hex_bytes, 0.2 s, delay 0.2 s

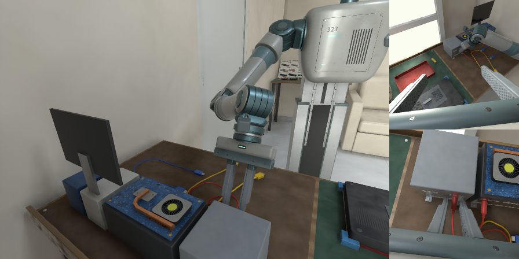R 68 337 340, -25 89 -38, -84 0 54, 27. L 480 -6 425, -72 64 -27, -44 -12 89, 128. Base. Camera 400, -2 36 93, 100 5 0

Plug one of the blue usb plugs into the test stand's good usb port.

7D087B7498C880467DBD4800800800800800800000800800800
